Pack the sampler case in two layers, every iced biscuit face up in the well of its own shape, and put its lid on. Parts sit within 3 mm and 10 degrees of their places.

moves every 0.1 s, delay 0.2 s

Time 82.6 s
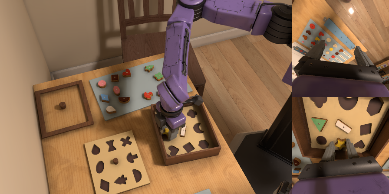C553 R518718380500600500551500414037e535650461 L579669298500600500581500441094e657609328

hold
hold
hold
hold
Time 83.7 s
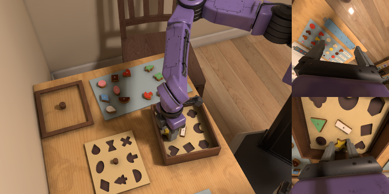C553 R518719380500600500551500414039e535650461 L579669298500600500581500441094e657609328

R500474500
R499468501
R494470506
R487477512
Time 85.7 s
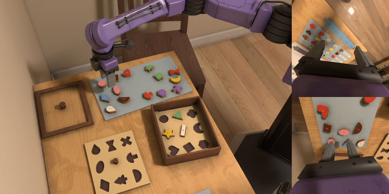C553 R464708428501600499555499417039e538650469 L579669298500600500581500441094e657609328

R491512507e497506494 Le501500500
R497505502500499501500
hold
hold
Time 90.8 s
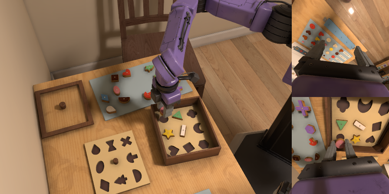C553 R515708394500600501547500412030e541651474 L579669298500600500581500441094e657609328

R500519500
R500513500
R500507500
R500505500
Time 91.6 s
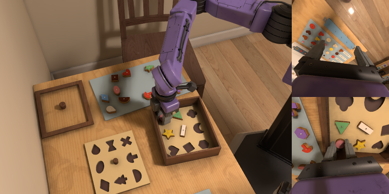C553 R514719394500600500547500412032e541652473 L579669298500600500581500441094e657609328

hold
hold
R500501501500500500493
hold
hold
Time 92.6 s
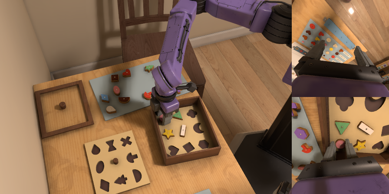C553 R514719394500600500547500412032e541652473 L579669298500600500581500441094e657609328

R500468500
R500470502500499500500
R500476506500498500500
R499486516501497500500
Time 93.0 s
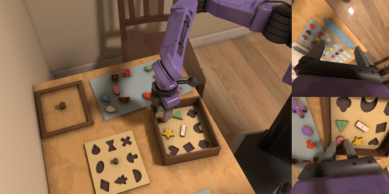C553 R514711394500600500547500412032e541652474 L579669298500600500581500441094e657609328

R498491527501497500500
R497496539500496500500e519509528
R496498547500496500507e526510533
R495500553500496500500
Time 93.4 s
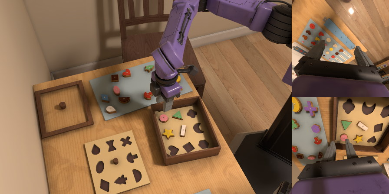C553 R514704399500600500550500413032e544653478 L579669297500600500581500441094e657609328

R495501554501497500500
R495506554501497500500
R496511552501496499500
R496517548500496499500
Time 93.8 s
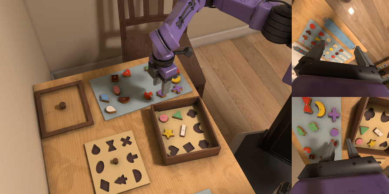C553 R512703418499600499554500416039e554657491 L579669298500600500581500441094e657609328

R496521542500497500500
R497522531501498500500
R499519521501498500500
R500512510
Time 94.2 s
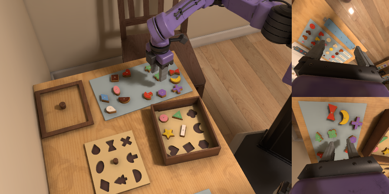C553 R510709436500600499558499418039e566662499 L579669298500600500581500441094e657609328

hold
R500501500
hold
hold
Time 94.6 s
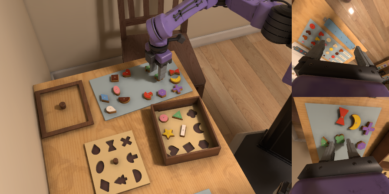C553 R510714442500600500559500419039e570664501 L579669298500600500581500441094e657609328

R500506500
R500512500
R500514500500499500500e501506499
R500510500e501506499
R501505500
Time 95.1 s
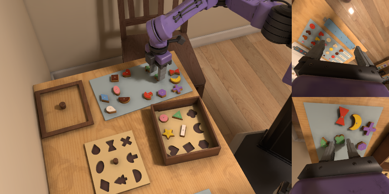C553 R510716442500600500559500419039e570664501 L579669298500600500581500441094e657609328

R501502500
hold
R500500500500500500485
hold
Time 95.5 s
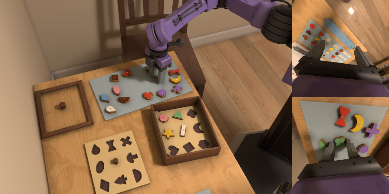C553 R510719442500600500560500420039e570666500 L579669298500600500581500441094e657609328

hold
hold
R500499500
R500493500
R500484500
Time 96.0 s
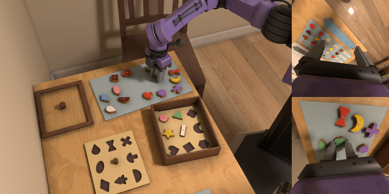C553 R510719442500600500560500420030e570666500 L579669298500600500581500441094e657609328

R501474500
R501470499
R500478499
hold
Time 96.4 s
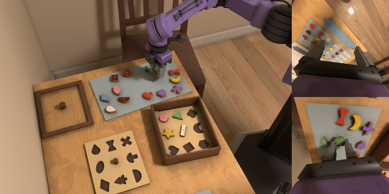C553 R510713442500600500560500420030e570665501 L579669298500600500581500441094e657609328

R500498500
hold
hold
hold
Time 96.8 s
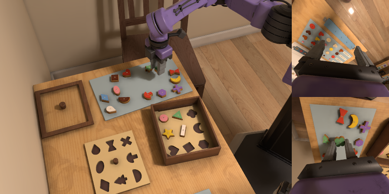C553 R510709442500600500560500420030e569663500 L579669298500600500581500441094e657609328

hold
R504489494500498500500
R509480486500495500500
R516479475500493500500
R521486467500492500500
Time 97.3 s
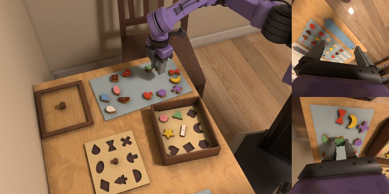C553 R511706440500600500561500421030e569663500 L579669298500600500581500441094e657609328

R525493461500491500500
R528498458500490500500
R529500456500490500500
R529500456500491500500
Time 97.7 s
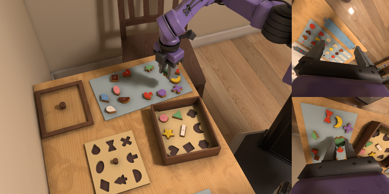C553 R519701428500600500569500428030e565659498 L579669298500600500581500441094e657609328

R529501456499491499500
R528504456499491499500
R526507460499491499500
R523509465500491500500
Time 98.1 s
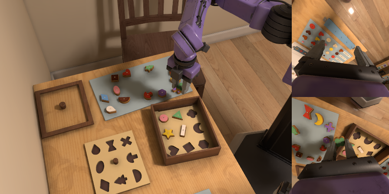C553 R530702412500600500577500437030e556656492 L579669298500600500581500441094e657609328

R518510474499493500500
R511509483499495500500
R505506492
hold
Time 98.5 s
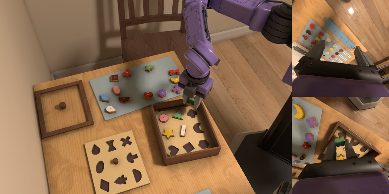C553 R538705399500600500584500445030e547654483 L579669297500600500581500441094e657609328

R501500500
hold
hold
R500509500
R500519500
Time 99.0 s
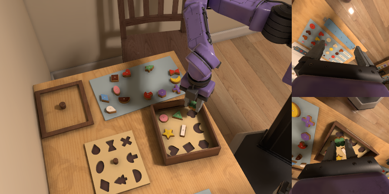C553 R539706398500600500584500446030e546653482 L579669298500600500581500441094e657609328

R499525500
R499524500
R500519500
R501513500
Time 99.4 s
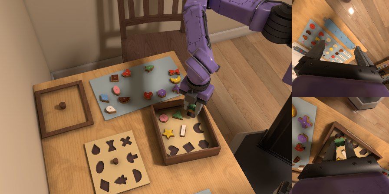C553 R538712398500600500584500446030e546654482 L579669298500600500581500441094e657609328

R500508500
R500505500
R500503500
R500502500500500500510
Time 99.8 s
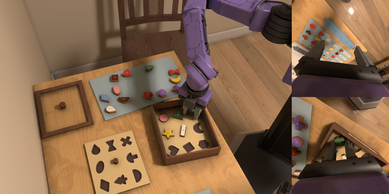C553 R538718398500600500584500446030e546654481 L579669298500600500581500441094e657609328

hold
hold
hold
R501500500
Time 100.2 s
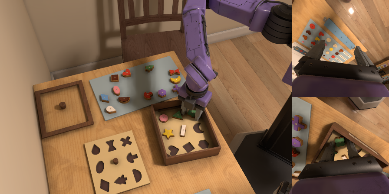C553 R538719398500600500584500446040e546654481 L579669298500600500581500441094e657609328

R501500500500500500492
hold
hold
hold
hold
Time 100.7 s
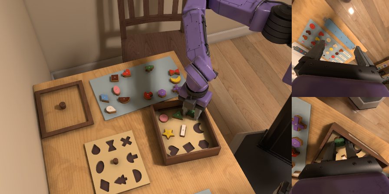C553 R538719398500600500584500446032e546654481 L579669298500600500581500441094e657609328

R500493500
R500485500
R500474500
R499468501
R493470506
R485477513501500500508
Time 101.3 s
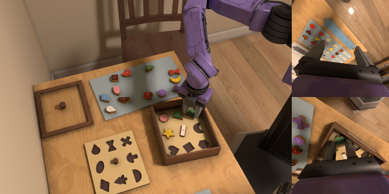C553 R538714398500600500584500446032e546654482 L579669298500600500581500441094e657609328

R474486522
R465491530
R458496536
R454498540
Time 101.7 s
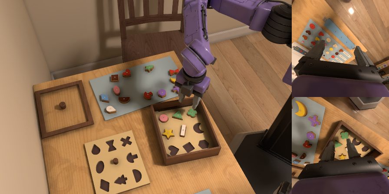C553 R533704402500600500584500446040e549654485 L579669297500600500581500441094e657609328

R452500541
R451500542500501501500
R451500542
R451501542
